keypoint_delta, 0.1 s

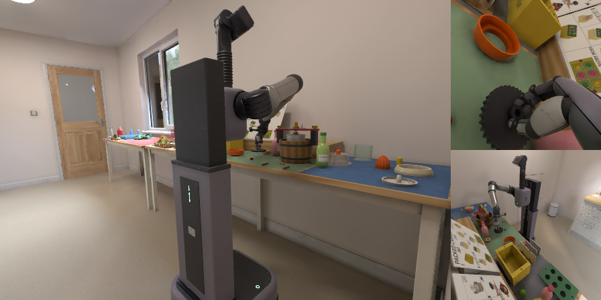R 206 191 1355, 0 100 0, -11 0 99, 16, tips 12 20 105, 21 49 106, 5 48 105, -9 35 48. Base. Camera 998, -1 15 99, 100 3 0

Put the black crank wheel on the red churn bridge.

R500432500497499514501499484t502516496i498491497m500494497r500501499 B500500500
